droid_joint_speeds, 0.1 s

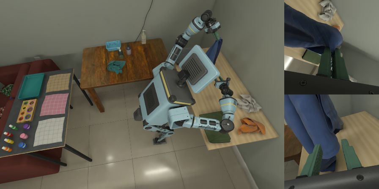R joints 122 28 -85 96 -52 24 -38, 547 93 1081, 12 96 -24, 99 -12 2, 37. L joints 159 41 -61 64 109 -105 -105, 503 271 1399, 48 -54 -70, 33 -63 71, 5. Torso joints 361. Base. Camera -277 -695 2207, 6 55 -83, 98 -17 -4

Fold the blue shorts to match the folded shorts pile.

[0.00, 0.00, 0.00, 0.00, 0.00, 0.00, 0.00, 0.66, 0.00, 0.00, 0.00, 0.00, 0.00, 0.00, 0.00, 1.00, 0.000, 0.000, 0.000, 0.00]
